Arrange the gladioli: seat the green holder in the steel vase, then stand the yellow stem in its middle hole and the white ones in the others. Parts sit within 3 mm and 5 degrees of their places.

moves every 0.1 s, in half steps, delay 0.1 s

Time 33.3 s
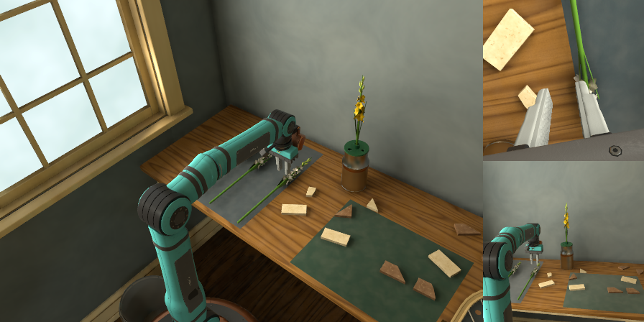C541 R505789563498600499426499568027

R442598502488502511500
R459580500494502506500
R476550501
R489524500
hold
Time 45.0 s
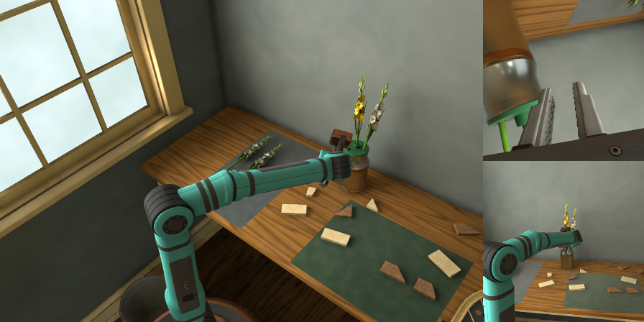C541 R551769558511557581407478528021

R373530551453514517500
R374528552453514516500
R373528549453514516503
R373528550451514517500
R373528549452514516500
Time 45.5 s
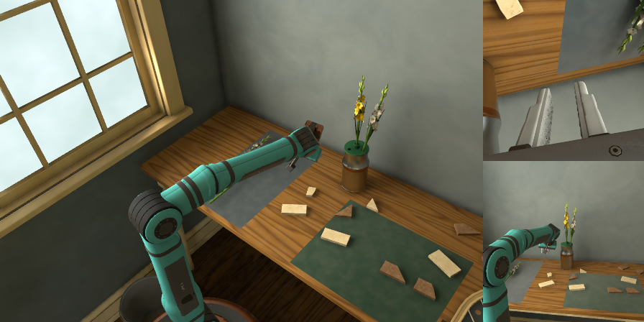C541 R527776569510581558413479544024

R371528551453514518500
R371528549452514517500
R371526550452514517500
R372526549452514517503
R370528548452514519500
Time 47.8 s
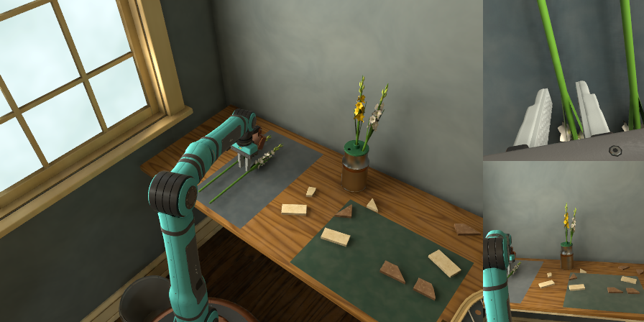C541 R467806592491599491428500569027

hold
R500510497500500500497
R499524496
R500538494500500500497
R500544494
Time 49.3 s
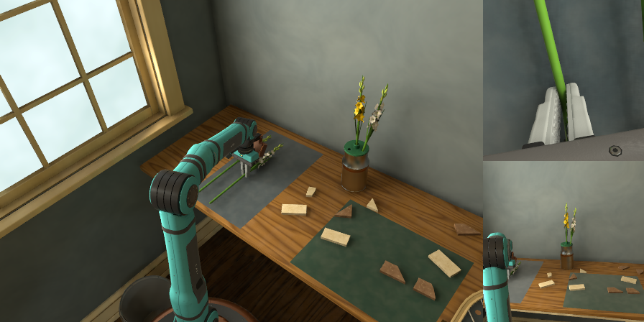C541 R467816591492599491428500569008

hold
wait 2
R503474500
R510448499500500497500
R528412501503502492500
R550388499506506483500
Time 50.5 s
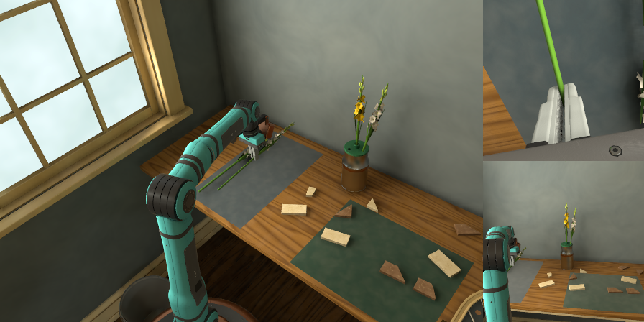C541 R481791592507600497433508573005

R609378494514516454500
R607374493516516453500
R604374491516516451500
R600374489516516452500
R596376488515516450500
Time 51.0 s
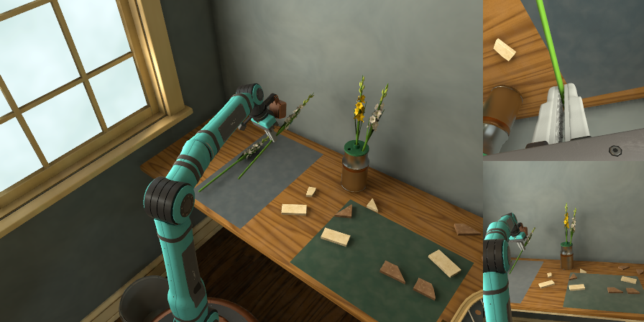C541 R503768591536593504445518581005

R589378488515516450500
R584380487515516451500
R578382486515516451500
R574386486516516450500
R569392487516516450500
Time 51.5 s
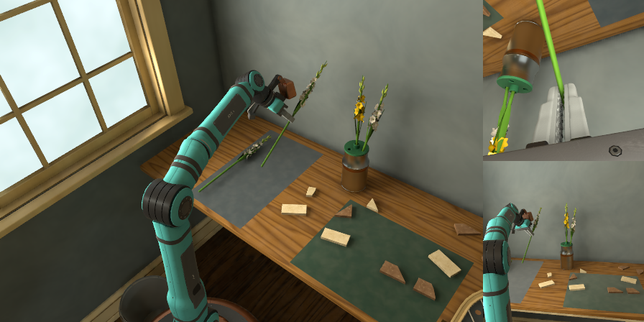C541 R520745588564576507461525589005

R564396487516516450500
R560400488516516450500
R555404486516516450500
R551410487516516450500
R548416487516516450500
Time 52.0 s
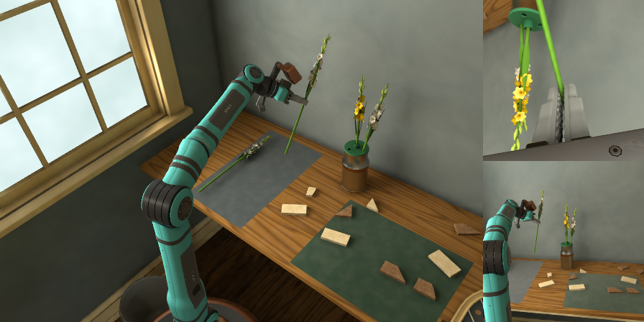C541 R533725586586551505480525595005

R547422489516516450500
R544428491515518452500
R545434491514518451500
R553442492514516453500
R576454491514514455500
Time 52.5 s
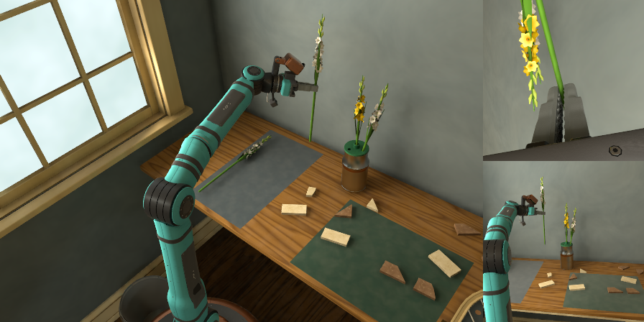C541 R543710584598521498498518598005

R600468489512512462500
R622486487509510474500
R628504488
R605518487
R575528488500500496500
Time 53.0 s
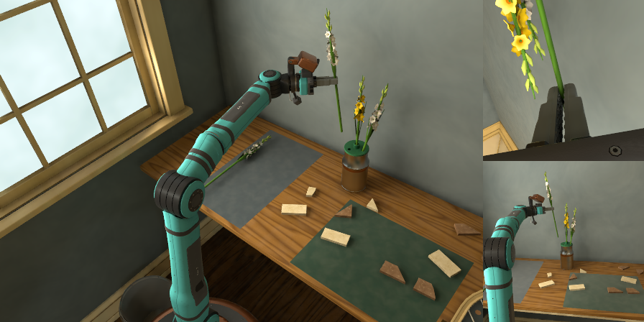C541 R559704583600499491509510599005

R540524493
hold
hold
hold
hold
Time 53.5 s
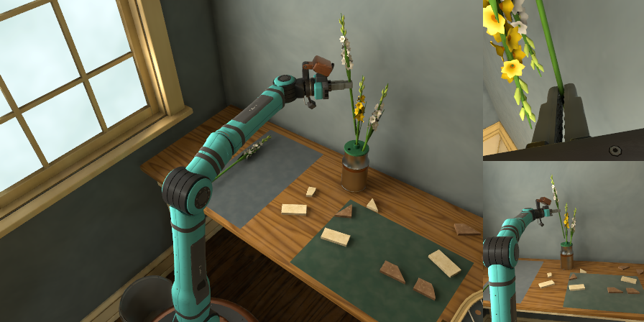C541 R572708582600497491509510599005

hold
hold
R496496498
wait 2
R500512494
R504528494
R505540492
R505544492
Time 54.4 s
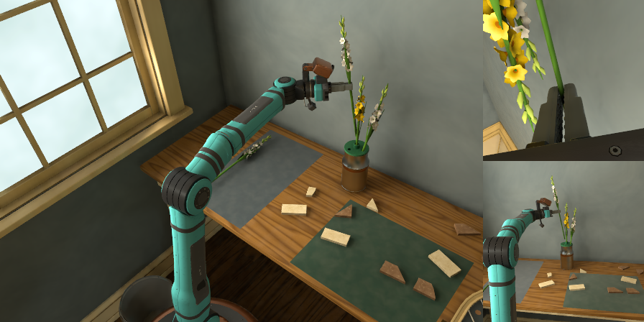C541 R572710581600497491509510599005

R506542494
R504542494
R506552494500500502500
R507566491
R511586487
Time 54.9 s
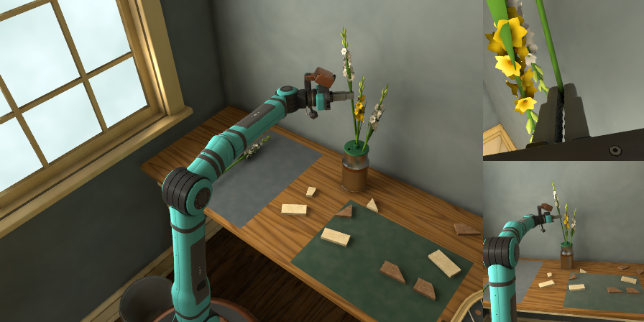C541 R574720580600497491509510599005

R513602487
R515614485
R515618485
R515618483
R515616485
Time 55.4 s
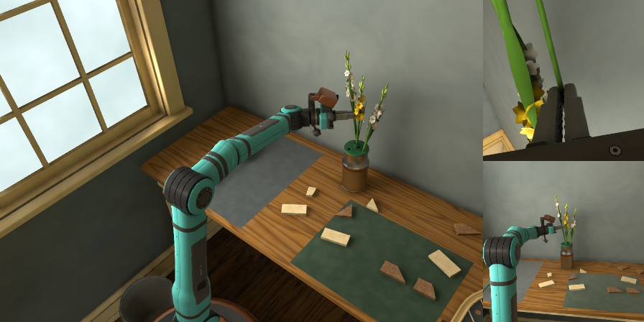C541 R577741578600497491509510599005

R513604487
R511588489
R507564491
R503544492
hold
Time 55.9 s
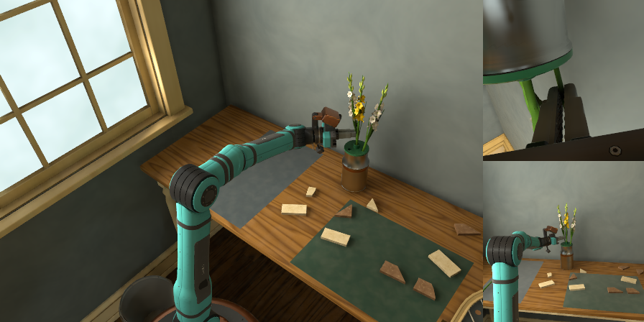C541 R579760575600497491509510599005

R500512496
R498502498
hold
hold
hold
R498496498500500500513
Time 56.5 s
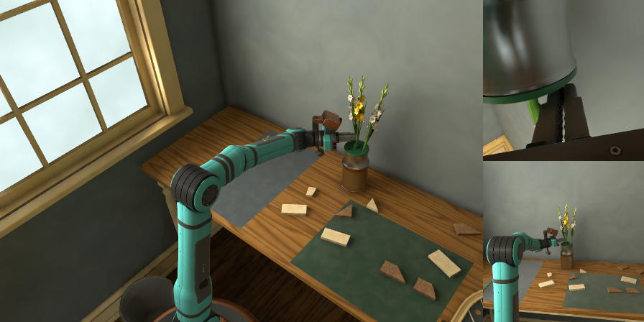C541 R580762575600498491509510599005

hold
hold
hold
hold
hold
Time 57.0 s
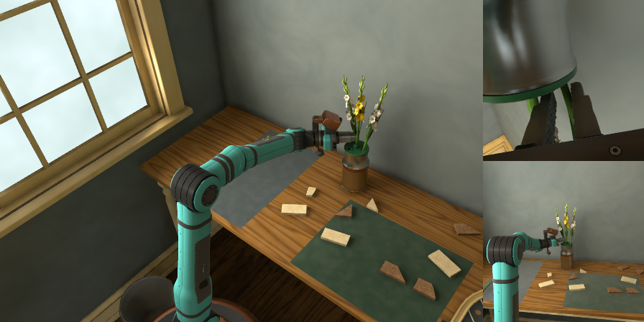C541 R580762575600498491509510599018

hold
R478498502
R452496504
R416490508
R387484512500500502500
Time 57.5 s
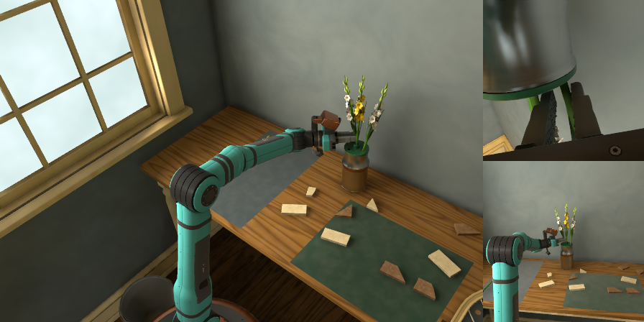C541 R578763575600498491509510599018

R371490517497496510500
R368500526492492523500
R378512529488488535500
R392520532486486543503
R401526531486484547500
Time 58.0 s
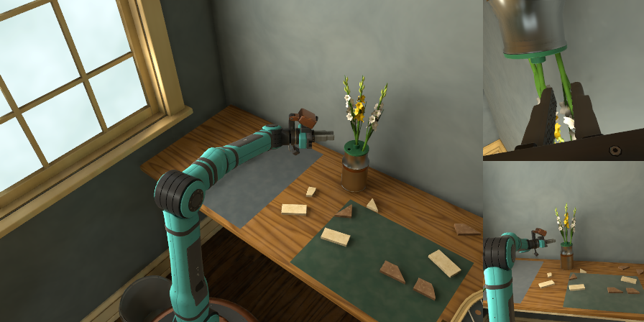C541 R554762579600506494505514599018

R406528533486484548500
R407528532487484548500
R408528533485484547500
R407528532486482547500
R405530530486482549500
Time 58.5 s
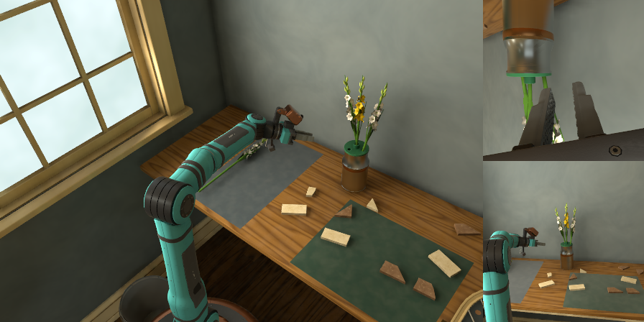C541 R536768586593536502490523597021

R404528531486482548500
R404526529486484548503
R402526529486484548500
R404526528486484548500
R402526528486484548500
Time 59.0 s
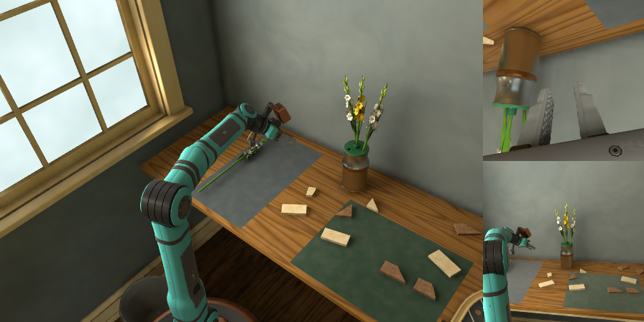C541 R517774592577564506471526592024

R402526527484484547500
R401524528484484548500
R401524527484484548500
R400524527486484549500
R400524526486484549503
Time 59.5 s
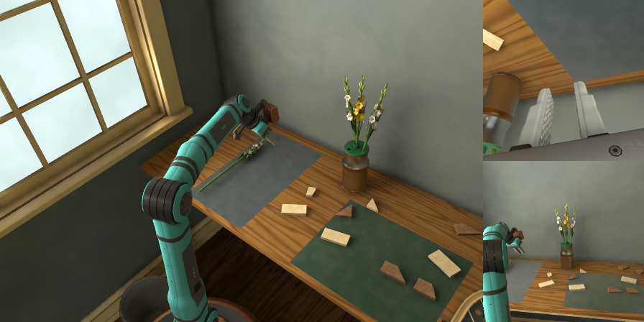C541 R498779598552585505453523585024

R403522525484484549500
R401522526485484548500
R401522525485484548500
R399524523485484549500
R397538525485484547500
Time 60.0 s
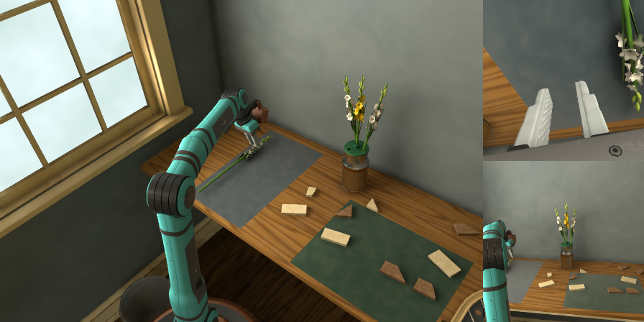C541 R479784603522598500438514577027

R397558524485486545500
R406582522487490535500
R421598518492492526500
R442594513
R463578508497498508500
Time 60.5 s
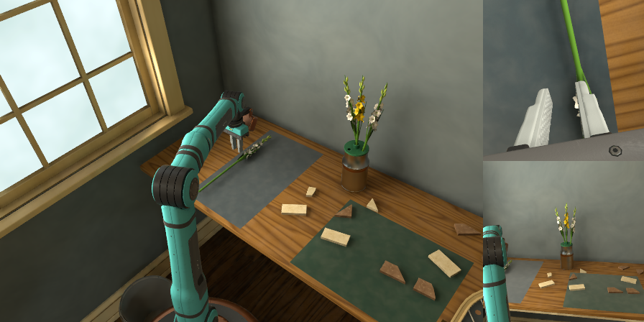C541 R459796608495600492429502570027

R480548502
R492524500
hold
hold
hold
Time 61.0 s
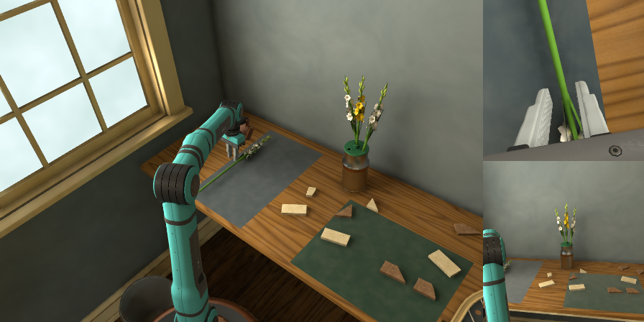C541 R454806610492599491428500569027

hold
hold
R501498499
R503498497
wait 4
R500510497501500499497
R500524497
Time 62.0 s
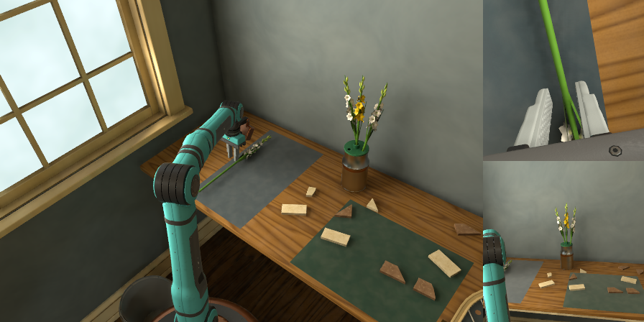C541 R455806609492599491428500569027

R500538494500500500497
R500544494500500500500
R501540496500500500497
R500532497
R500518497500500500497
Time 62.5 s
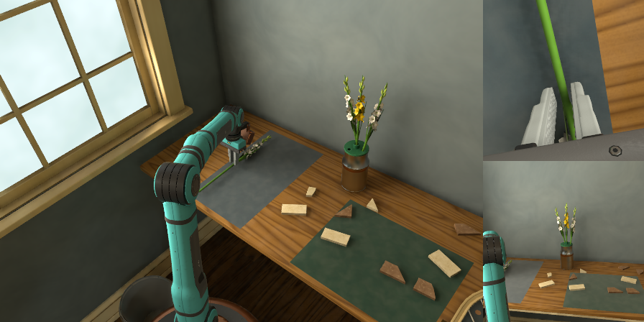C541 R455812609492599491428501569018

hold
R500502497500500500497
hold
R500498497500500500497
hold
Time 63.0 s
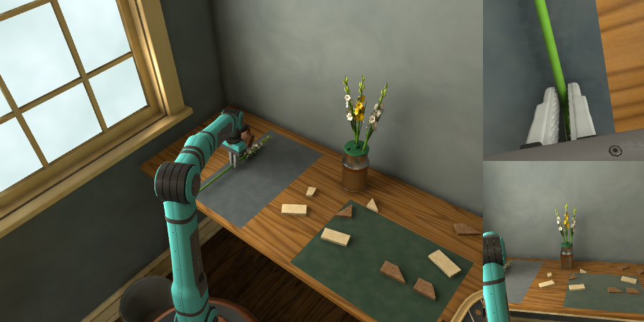C541 R455816609492599491428501569012

R499498499501500501497
hold
hold
R500498497500500500500
hold
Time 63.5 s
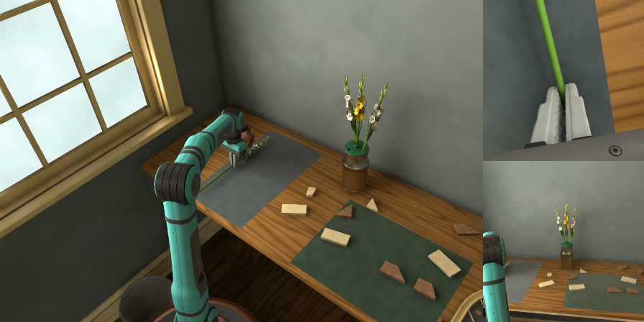C541 R455816609492599491428500569006

R500498497500500500506
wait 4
R504474499501500499500
R510448496
R530410493506504492500
R551386487509506486500
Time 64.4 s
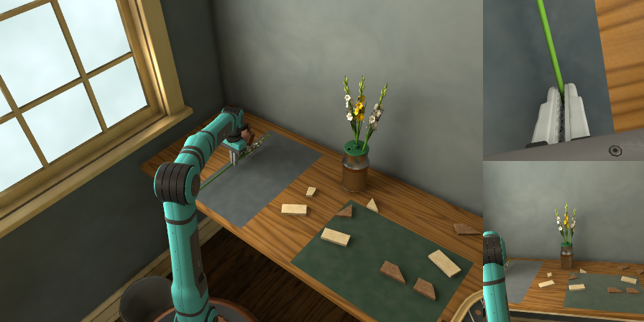C541 R455812609492599491428500569005

R578376480514510478500
R595380474516512473500
R607384468520514469500
R609386466520514467500
R611386461521514465500
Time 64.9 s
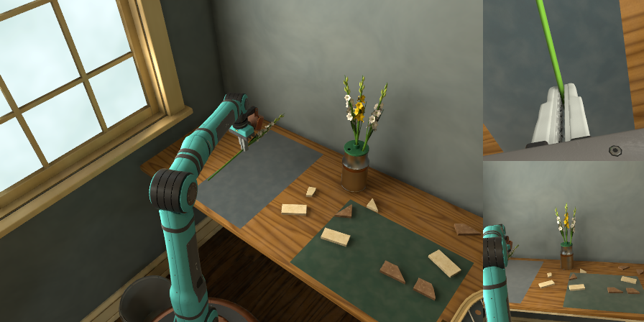C541 R471790605507600501433504575005

R609386457520514465500
R608386455522514464500
R606384454523516462500
R603384451524516463500
R601382447524518461500
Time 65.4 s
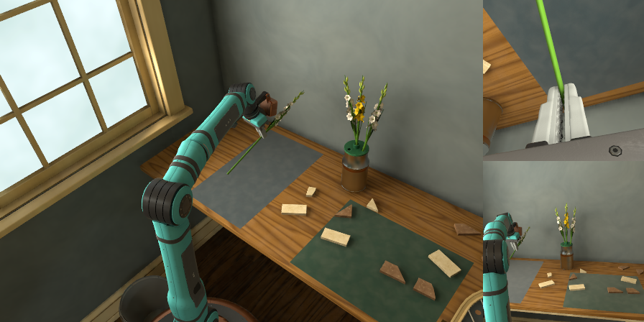C541 R492768597530594514443507582005

R600380443525518461500
R597380439525518459500
R597380435526518457500
R592382433526518455500
R589384432527518455500
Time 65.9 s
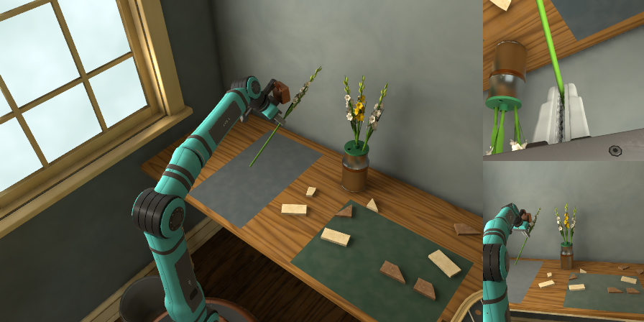C541 R512745586555580523455506589005

R585388431527518455500
R580394430528518456500
R575400430528520458500
R568406429527520457500
R565410431527520457500
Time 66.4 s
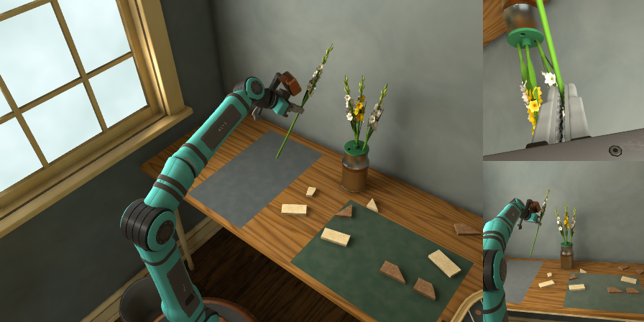C541 R528724572578556527467500594005

R562416431526518456500
R558422430527518456500
R560432432526518456500
R565438437526518457500
R586452446524518461500
